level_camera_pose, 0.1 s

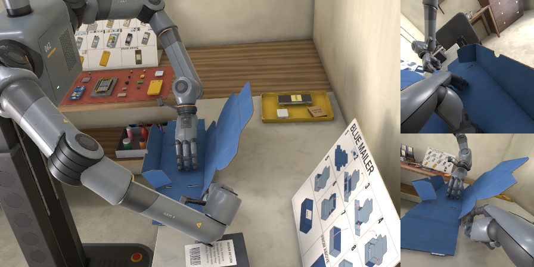R -59 871 927, -30 92 25, 30 -16 94, 0, tips 35 77 94, 30 110 120, 6 40 65, -13 37 59. L -134 868 1183, -1 100 -3, 2 3 100, 96, tips 18 9 122, 29 -106 123, 6 -107 125, -18 -107 121. Base. Camera 1686, -5 55 83, 100 10 0
R485718482470592525530484594000t500500500i500500500m500500500r500500500 L467717546499600497502503600096t500500500i500500500m500500500r500500500 B500500500

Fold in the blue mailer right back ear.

R478714483476594525535484592000m500500501 L466719547498600500502500600083t499498501m500505502
